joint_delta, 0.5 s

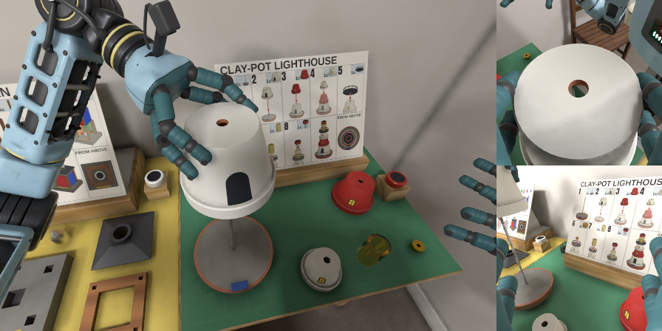R joints -21 14 67 136 120 -89 50, 313 -330 1055, 69 72 -7, 71 -69 -10, 112, tips 19 -66 131, 19 66 131, -19 66 131, -19 -66 131. L joints 65 25 -31 100 -59 101 -130, 364 27 1135, -44 -72 -53, -85 52 -1, 88, tips 19 51 131, 19 -53 132, -19 -60 131, -19 58 131. Torso joints 632. Base. Camera 131 -2 1331, 67 -2 -74, -3 -100 0

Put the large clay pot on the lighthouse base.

R500500501501500500501500 L399531454511479508357485t500473499i500544496m500551497r500450497 B500500500
